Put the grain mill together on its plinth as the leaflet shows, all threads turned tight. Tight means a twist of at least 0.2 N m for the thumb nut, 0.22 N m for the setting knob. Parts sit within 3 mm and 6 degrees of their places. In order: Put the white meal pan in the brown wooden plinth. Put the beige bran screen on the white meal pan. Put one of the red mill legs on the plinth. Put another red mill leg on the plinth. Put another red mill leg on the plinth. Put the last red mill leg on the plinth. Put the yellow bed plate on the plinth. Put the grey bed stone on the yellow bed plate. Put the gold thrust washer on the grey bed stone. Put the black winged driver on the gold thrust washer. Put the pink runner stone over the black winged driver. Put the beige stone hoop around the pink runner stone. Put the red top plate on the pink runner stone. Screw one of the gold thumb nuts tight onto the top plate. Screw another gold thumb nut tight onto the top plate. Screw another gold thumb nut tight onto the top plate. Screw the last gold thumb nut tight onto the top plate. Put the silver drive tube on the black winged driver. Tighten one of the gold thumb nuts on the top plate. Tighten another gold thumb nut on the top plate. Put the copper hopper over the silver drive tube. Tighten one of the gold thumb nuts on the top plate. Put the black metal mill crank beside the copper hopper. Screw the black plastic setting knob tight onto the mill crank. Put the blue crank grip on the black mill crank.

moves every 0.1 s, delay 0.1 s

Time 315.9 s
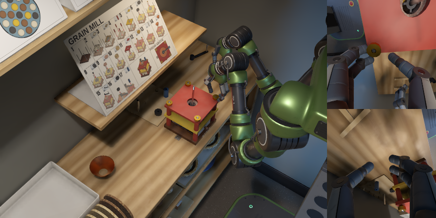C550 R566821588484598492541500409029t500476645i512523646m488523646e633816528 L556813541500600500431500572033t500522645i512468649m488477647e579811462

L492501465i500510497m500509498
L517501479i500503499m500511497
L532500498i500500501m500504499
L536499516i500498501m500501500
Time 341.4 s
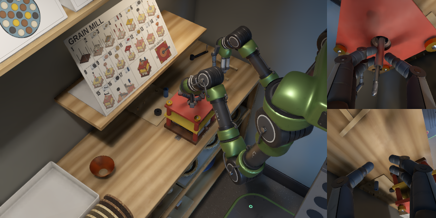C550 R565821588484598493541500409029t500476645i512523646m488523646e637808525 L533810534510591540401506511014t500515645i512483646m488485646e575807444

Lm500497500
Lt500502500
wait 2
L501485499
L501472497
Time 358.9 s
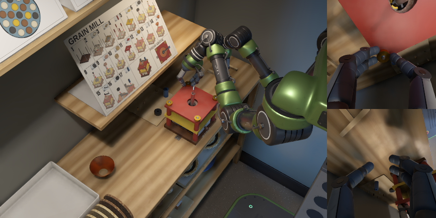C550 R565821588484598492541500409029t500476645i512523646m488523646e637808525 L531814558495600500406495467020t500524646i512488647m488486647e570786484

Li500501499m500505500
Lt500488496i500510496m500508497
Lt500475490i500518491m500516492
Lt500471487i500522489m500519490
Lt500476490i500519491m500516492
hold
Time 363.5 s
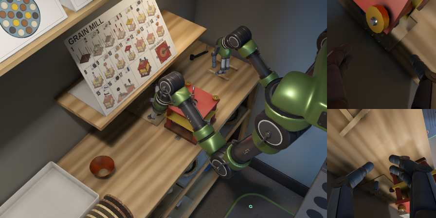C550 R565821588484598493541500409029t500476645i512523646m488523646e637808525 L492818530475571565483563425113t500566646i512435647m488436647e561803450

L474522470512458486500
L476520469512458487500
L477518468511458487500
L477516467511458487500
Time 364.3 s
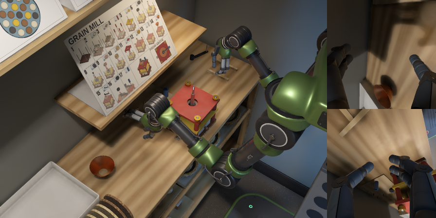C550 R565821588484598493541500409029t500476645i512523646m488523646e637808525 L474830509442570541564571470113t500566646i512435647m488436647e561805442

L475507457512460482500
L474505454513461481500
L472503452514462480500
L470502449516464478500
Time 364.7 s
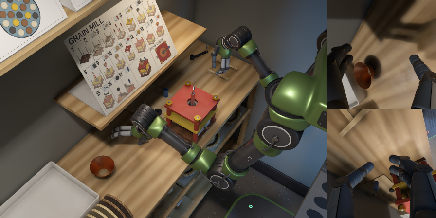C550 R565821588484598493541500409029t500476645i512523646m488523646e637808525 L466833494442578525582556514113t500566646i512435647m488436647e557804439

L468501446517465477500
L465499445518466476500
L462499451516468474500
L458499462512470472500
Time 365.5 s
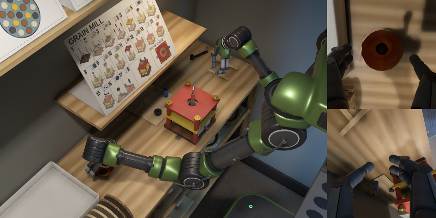C550 R565821588484598493541500409029t500476645i512523646m488523646e637808525 L442836469479596516563501578113t500566646i512435647m488436647e530792432

hold
hold
hold
hold
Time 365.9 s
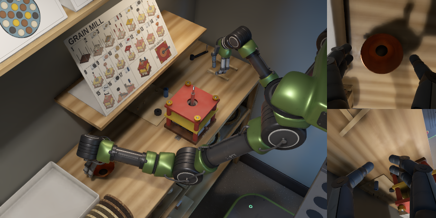C550 R565821588484598493541500409029t500476645i512523646m488523646e637808525 L441836470484598513560500580113t500566646i512435647m488436647e525788434

hold
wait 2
L502499501
hold
hold
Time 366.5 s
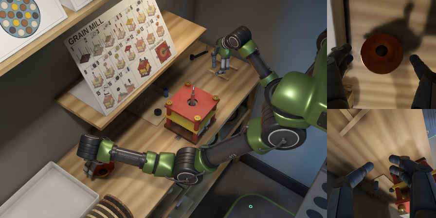C550 R565821588484598493541500409029t500476645i512523646m488523646e637808525 L441837470483598513561500580113t500566646i512435647m488436647e525788434

hold
L504506499500499500500
L506513499
L506518499
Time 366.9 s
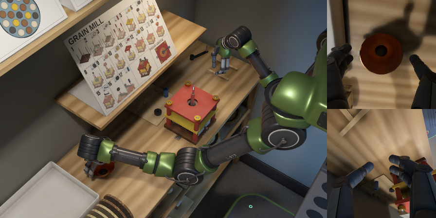C550 R565821588484598493541500409029t500476645i512523646m488523646e637808525 L442838471483598513560500580113t500566646i512435647m488436647e525788434

L503517499500499501500
L502512499
hold
hold
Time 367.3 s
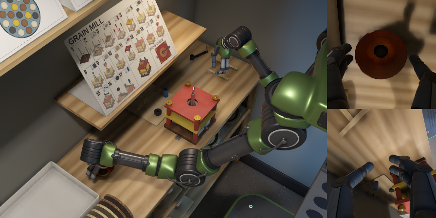C550 R565821588484598493541500409029t500476645i512523646m488523646e637808525 L442843470483598513559500580113t500566646i512435647m488436647e527789434

L501499500t500496500i500503500m500504500
Lm500505500
Lt500496500i500504500m500505500
Lt500496500i500503500m500505500
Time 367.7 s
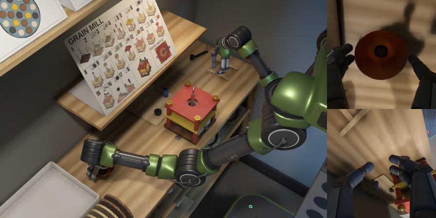C550 R565821588484598493541500409029t500476645i512523646m488523646e637808525 L442843470483598513559500581106t500562646i512438647m488440647e527789434

Lt500496500i500503500m500505500
Lt500496500i500503500m500505500
Lt500496500i500504500m500505500
Lt500496500m500505500
Lt500496500i500504500m500505500
Lt500501500i500504500m500500501
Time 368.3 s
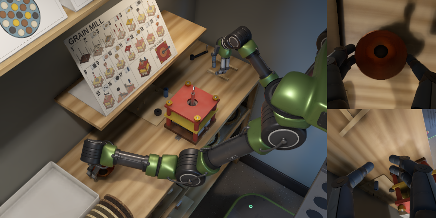C550 R565821588484598493541500409029t500476645i512523646m488523646e637808525 L442843470483598513559500581093t500556646i512445647m488447647e527789434

Lt500501500
Li500504500
Li500504500m500499500
Lt500498500i500501500m500501500
Lt500493501i500503501m500504500
Lt500492501
Li500505500m500504500
L501496500i500506500m500504500
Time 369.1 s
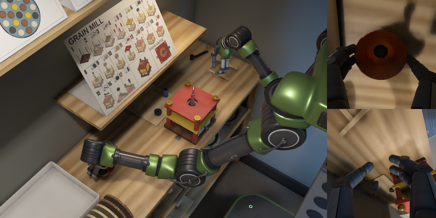C550 R565821588484598493541500409029t500476645i512523646m488523646e637808525 L442843470483598513559500581091t500554646i512446647m488447647e527789434

L502493499t500495500
L505487496502500500500m500504500
L512483493504499499500
L526477492505496500500
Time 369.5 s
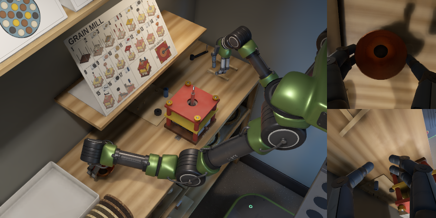C550 R565821588484598493541500409029t500476645i512523646m488523646e637808525 L443842470483598513559500580090t500554646i512447647m488448647e527790433

L540473494505493500500
L552469502502489501500
L559467511500487500500
L561466520498486500500
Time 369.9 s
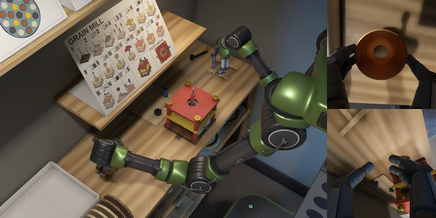C550 R565821588484598493541500409029t500476645i512523646m488523646e637808525 L453834468481597517554496584090t500554646i512447647m488448647e538797431

L561466525498486500500
L559466529498486500500
L557466531499487499500
L555465533499487499500
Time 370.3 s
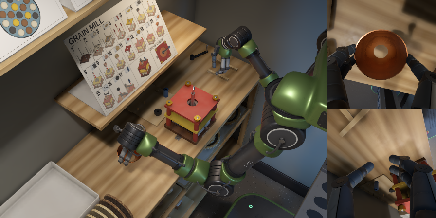C550 R565821588484598493541500409029t500476645i512523646m488523646e637808525 L473823476479597511539498592090t500554646i512447647m488448647e554804432

L553465535499487499500
L551463537500488500500
L548462540500488499500
L545461542501489499500
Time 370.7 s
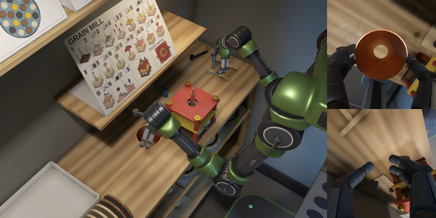C550 R565821588484598493541500409029t500476645i512523646m488523646e637808525 L493809489477597506523500597090t500554646i512447647m488448647e563806436

L542460544501490499500
L540460545501490499500
L539460546501491500500
L538460547502491500500
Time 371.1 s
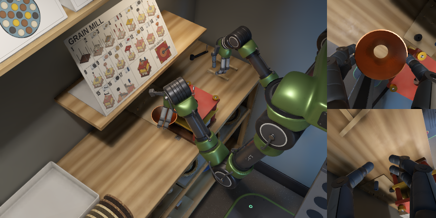C550 R565821588484598493541500409029t500476645i512523646m488523646e637808525 L505798502478597504512499599090t500554646i512447647m488448647e562805443

L537460548503491500500
L538461548503492500500
L540464547502492500500
L544473546500493500500
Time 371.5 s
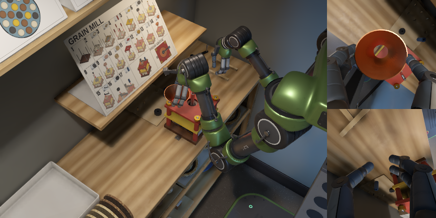C550 R565821588484598493541500409029t500476645i512523646m488523646e637808525 L517785518477597503502497600090t500554646i512447647m488448647e560800457

L545486541498494499500
L536504529498496498500
L522519515498498498500
L509528504
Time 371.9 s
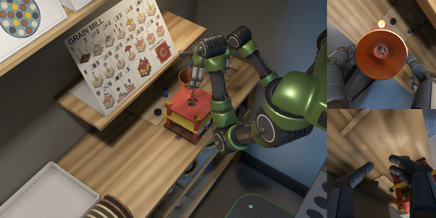C550 R565821588484598493541500409029t500476645i512523646m488523646e637808525 L532779533478597500494499600090t500554646i512447647m488448647e565795469

L502530499
L500530498
L501529498
L501528499500500500500
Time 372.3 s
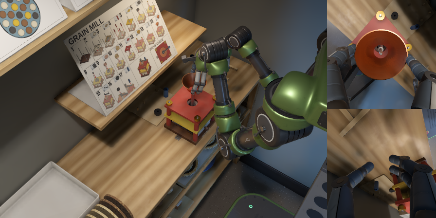C550 R565821588484598493541500409029t500476645i512523646m488523646e637808525 L534790534479598499494500600090t500554646i512447647m488448647e569800462

L501528499
L500527499
L500525498
L500517498
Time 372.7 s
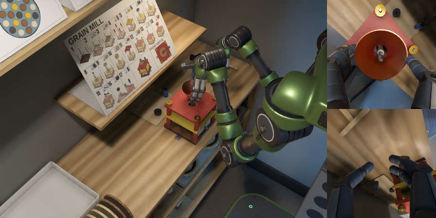C550 R565821588484598492541500409029t500476645i512523646m488523646e637808525 L534799534479598499494500600090t500554646i512447647m488448647e571802458

hold
hold
hold
hold
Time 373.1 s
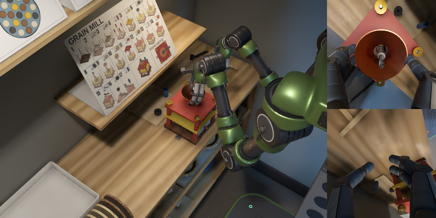C550 R565821588484598493541500409029t500476645i512523646m488523646e637808525 L534803534479598499494500600090t500554646i512447647m488448647e572803455

hold
hold
L500499498
hold
L500499498
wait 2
L501500498
L501502498
L502504498
L501506498
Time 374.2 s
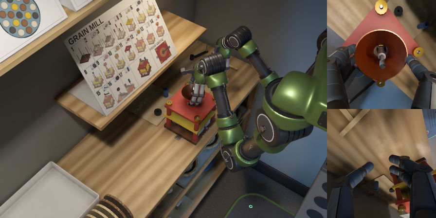C550 R565821588484598493541500409029t500476645i512523646m488523646e637808525 L534804534479598499494500600090t500554646i512447647m488448647e572804455

L501507498
L500507498
L501507499
L501505499
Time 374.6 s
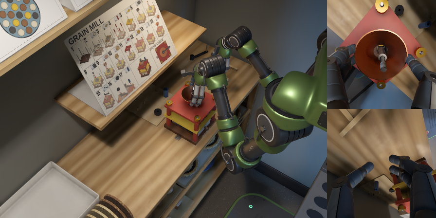C550 R565821588484598493541500409029t500476645i512523646m488523646e637808525 L534806533479598499494500600090t500554646i512447647m488448647e572804453

hold
hold
hold
L500501499
L500502499t500496500i500504500m500503500
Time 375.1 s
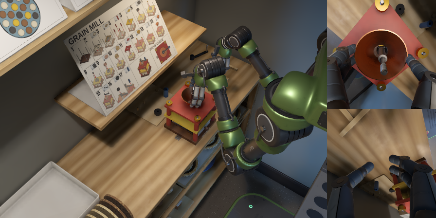C550 R565821588484598493541500409029t500476645i512523646m488523646e637808525 L534807533479598499494500600090t500554646i512447647m488448647e573804452

Lt500499500i500501500m500501500
Lt500501500i500499500m500499500
Lt500502500i500498500m500498500
Lt500503500i500496500m500496500
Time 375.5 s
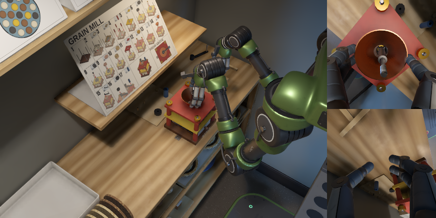C550 R565821588484598493541500409029t500476645i512523646m488523646e637808525 L534808534479598499494500600092t500556646i512446647m488447647e573805452

Lt500504500i500495500m500495500
Lt500504500i500495500m500494500
Lt500503500
Lt500502500
hold
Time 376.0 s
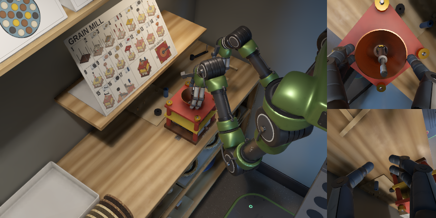C550 R565821588484598493541500409029t500476645i512523646m488523646e637808525 L534808534479598499494500600104t500561646i512440647m488440647e573805452

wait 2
R489492491500507503500t500499500i500501500m500501500 L500487498
R477484483501514506500 L497475496t500496500i500503500m500503500
R464476473502521509500 L485469486501499498500t500488500i500511500m500511500
R457472468502525510500 L473472474501498496500i500511500m500511500
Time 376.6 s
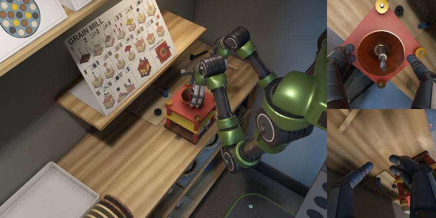C550 R561818585480598494532501405031t500475645i512523646m488523646e636808524 L533803533479598499494500600101t500559646i512442647m488442647e572804454

R453469464503527511500 L464482460501497495500t500489500i500511500m500511500
R452469462504527511500 L462493451501498494500t500489500i500511500m500511500
R452470461505526510500 L464506446501499494500t500490500i500511500m500511500
R452472459505525510500 L468515444501500494500t500492500i500506500m500506500
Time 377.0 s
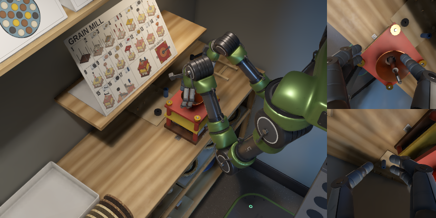C550 R545808574468595506501507400031t500475645i512523646m488523646e629807523 L522798520485599500491499600071t500544646i512456647m488456647e566803453

R453474457506523509500 L471522444501500495500t500498500
R455477454506519507500 L474527445500501495500t500492499i500506499m500506499
R457481451506513505500 L476530445499501495500t500482496i500515498m500515498
R460485448506507503500 L477531446499501494500t500496500i500503500m500503500
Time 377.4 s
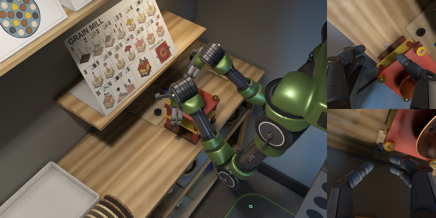C550 R529800560463590522475513404031t500475645i512523646m488523646e616803519 L512806502491600501491498600056t500536645i512463646m488463646e566806441

R464491445505496500500 L478531448499501495500t500506501i500496501m500496501
R469497443504486496500 L480530451499502495500i500493501m500493501
R476503446503475492500 L484525460499502496500
R482509452502467488500 L489519469499501497500
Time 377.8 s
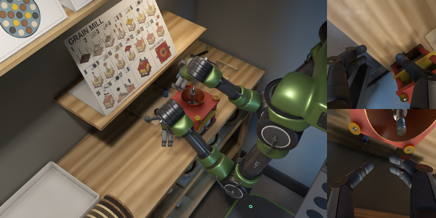C550 R517798541463589525480519404031t500475645i512523646m488523646e607799512 L505816485498600500493499600057t500537646i512463647m488463647e569808432

R488512462502462486500 L494511482
R491514472502460485500 Lt500501500
R494513483503460485500
R494513492504461485500
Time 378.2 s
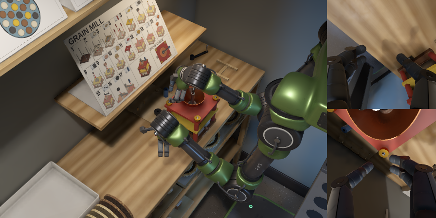C550 R512802528470594513526521406031t500475645i512523646m488523646e606799509 L502820478500600500494500600059t500539646i512462647m488462647e571809430

R495512500504463486500
R495512505504467487500
R496515507502474488500
R497518507499482489500
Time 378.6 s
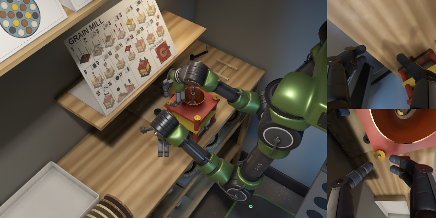C550 R510806528482598507565517426031t500475645i512523646m488523646e606799511 L502820478500600500494500600060t500539646i512462647m488462647e571809430

R498518505496490490500
R500517503495496491500t500504500i500496500m500496500
R501511501t500505500
Ri500496500m500496500
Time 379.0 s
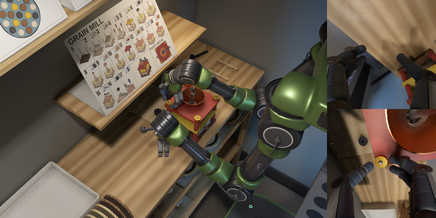C550 R509813529494600502575506434028t500477645i512522646m488522646e603797513 L502820478500600500494500600060t500539646i512462647m488462647e571809430

Rt500499500i500496500m500496500
Rt500499500i500496500m500496500
Ri500496500m500496500
Ri500496500m500496500
R501500500i500496500m500496500
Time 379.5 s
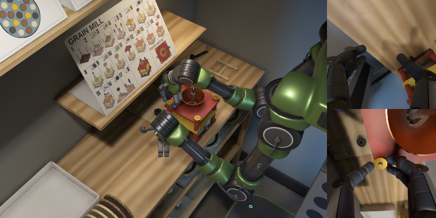C550 R509813529495600501575505434023t500477646i512517646m488517646e603797514 L502820478500600500494500600060t500539646i512462647m488462647e571809430

Ri500501500m500496500
Ri500501500m500496500
Rm500496500
Rm500495500
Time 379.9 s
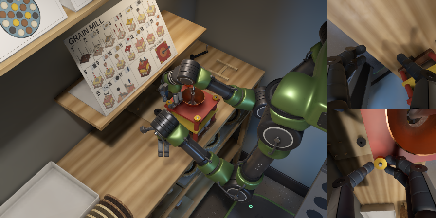C550 R509814529495600502575505434020t500477646i512517647m488512646e603797514 L502820478500600500494500600060t500539646i512462647m488462647e571809430

Rt500511496i500491497m500493497
Rt500520492i500484494m500487494
Rt500524489i500482492m500484491
Rt500522491
Ri500482492
Rm500485493
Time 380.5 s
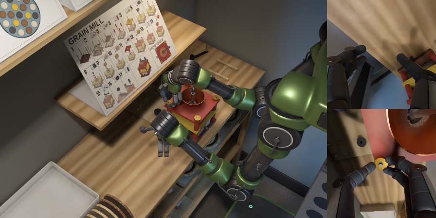C550 R509814529495600502575505434015t500480644i512515646m488509646e603797514 L502820478500600500494500600060t500539646i512462647m488462647e571809430

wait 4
L502500501
hold
hold
hold
R502499500499508500500
R502499499499516500500
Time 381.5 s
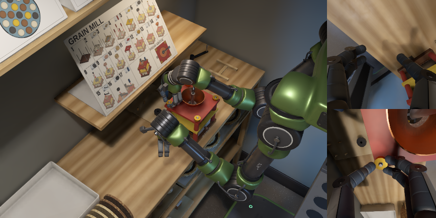C550 R509814529495600502575505434015t500480644i512515646m488509646e603797514 L502821479500600500494500600060t500539646i512462647m488462647e571809430

R501499499500522500500t500522491i500481492m500483492
R501499499500524500500t500525488i500479490m500481490
R501499499500525500500t500528486i500477489m500478488
R500499499500526500500t500529485i500476488m500477487 L501499500
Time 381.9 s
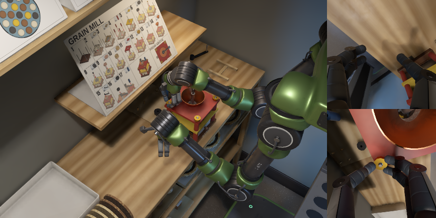C550 R509814529495600502560505420014t500480644i512514646m488510646e601796513 L502821479500600500494500600060t500539646i512462647m488462647e571809430

R500500499500526500500t500528487m500476487
R500501499500525500500t500524488
R500501499499521499500
R500501500499516499500
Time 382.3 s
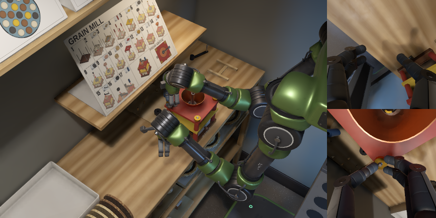C550 R509813529495600504535506407009t500485642i512513646m488509646e597793511 L502820479500600500494500600060t500539646i512462647m488462647e571809430

R501502500499512499500i500478489m500479489
R502502500500510499500
R502502501500510499500
R502502501500511499500
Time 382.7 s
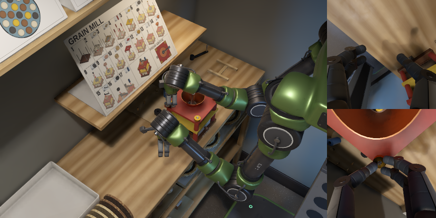C550 R509813529496600504520505402007t500484643i512511645m488504644e594791511 L502820479500600500494500600060t500539646i512462647m488462647e571809430

R502502501500515500500
R503502501500519500500
R503502501500516500500
hold
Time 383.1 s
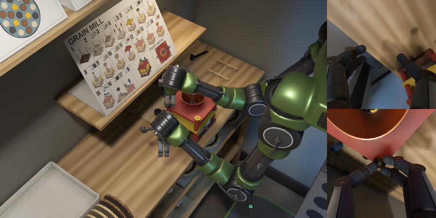C550 R508813529497600505507505400007t500484643i512511645m488504644e592790511 L502820479500600500494500600060t500539646i512462647m488462647e571809430

hold
hold
hold
R502499500500500500500
hold
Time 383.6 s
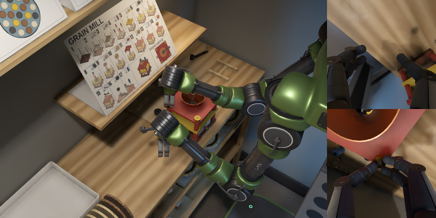C550 R509813529497600505499505400007t500484643i512511645m488505644e591789510 L502820479500600500494500600060t500539646i512462647m488462647e571809430

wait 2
Rt500524488i500481491m500484491
Rt500514494i500491495m500495496
Rt500500501i500505500m500510501
Rt500492503i500512502m500518503
